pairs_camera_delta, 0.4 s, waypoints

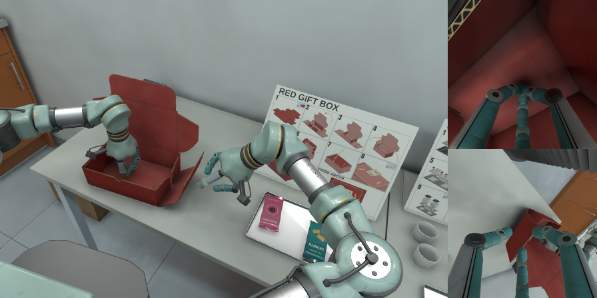R -37 84 784, -64 42 65, -71 -64 -28, 40, tips 0 -28 147, 24 14 146, -24 14 147. L -316 71 980, -5 73 68, -89 -34 30, 0, tips 0 7 146, 5 -2 146, -5 -2 146. Base. Camera 746, 6 -74 -67

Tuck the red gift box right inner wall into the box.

R: position x=-2 y=+48 z=+44 rotation rx=+3.6 ry=-7.3 rz=+7.6 grip=+1 thumb thumb_x=+0 thumb_y=+0 thumb_z=+0 index index_x=+0 index_y=+0 index_z=+0 middle middle_x=-1 middle_y=+0 middle_z=+0 | L: position x=-3 y=+13 z=+9 rotation rx=-0.9 ry=-0.3 rz=+0.3 grip=+48 thumb thumb_x=+0 thumb_y=-30 thumb_z=-22 index index_x=-37 index_y=+20 index_z=-37 middle middle_x=+37 middle_y=+19 middle_z=-37 | base forward=+0 left=+0 turn_left=+0.0
